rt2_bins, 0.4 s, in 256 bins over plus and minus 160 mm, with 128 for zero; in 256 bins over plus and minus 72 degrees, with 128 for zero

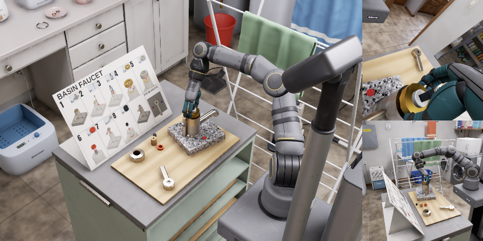R 488 -60 146, 0 -1 -100, -22 98 -1, 41, tips 12 13 104, 20 68 105, 5 67 105. Base. Camera -319 912 1212, 50 -56 -66, -75 -66 0

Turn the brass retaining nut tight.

0 127 128 128 127 128 45 171 129 131 126 128 126 127 128 126 127 128 128 128
